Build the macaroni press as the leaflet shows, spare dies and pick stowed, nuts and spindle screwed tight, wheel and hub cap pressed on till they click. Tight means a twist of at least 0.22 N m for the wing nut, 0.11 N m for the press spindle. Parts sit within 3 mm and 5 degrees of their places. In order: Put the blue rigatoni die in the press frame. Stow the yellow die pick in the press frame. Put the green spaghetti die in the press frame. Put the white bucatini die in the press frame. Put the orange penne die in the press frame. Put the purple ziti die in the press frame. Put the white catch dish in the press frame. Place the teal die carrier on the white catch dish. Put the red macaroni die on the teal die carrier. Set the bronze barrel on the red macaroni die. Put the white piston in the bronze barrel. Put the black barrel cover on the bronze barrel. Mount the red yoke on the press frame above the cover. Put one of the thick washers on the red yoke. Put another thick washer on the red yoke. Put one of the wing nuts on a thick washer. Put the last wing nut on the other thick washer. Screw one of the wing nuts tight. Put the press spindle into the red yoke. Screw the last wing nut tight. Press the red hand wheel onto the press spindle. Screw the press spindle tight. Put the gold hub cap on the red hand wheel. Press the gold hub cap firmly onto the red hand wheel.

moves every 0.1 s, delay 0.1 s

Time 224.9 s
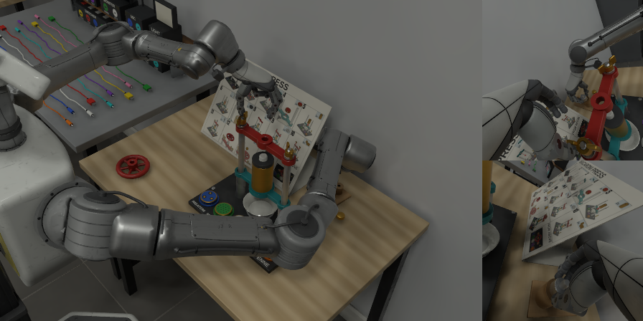C542 R569758512500600500478500597023t515529634i526567635m507568635r489546560e532699413 L519701520499600501400499495055t512487634i525416635m507416635r489456571e420675562

Rt501514497i498492498 L501500473t501494499
Rt501515496 L487500472t501496500
Rt501515497 L476499483
Rt501515496 L471500498t500502501
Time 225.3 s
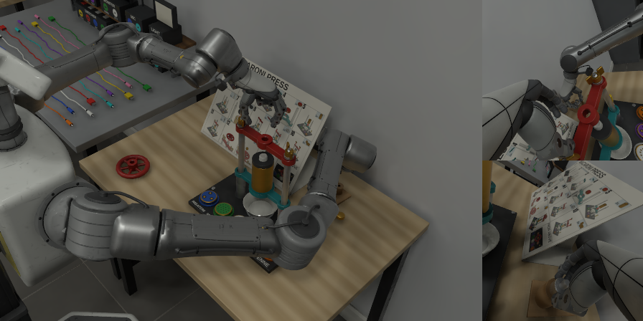C542 R569758512500600500478500597023t515529634i526567636m507568635r489546560e532699413 L516701510500600502400500496046t514478633i525416635m507416635r489456571e422674561

Rt501515496 L475500513
Rt501515496 L484500523t499505501
Rt501515496 L498500525
Rt501515496 L511499523t499504500
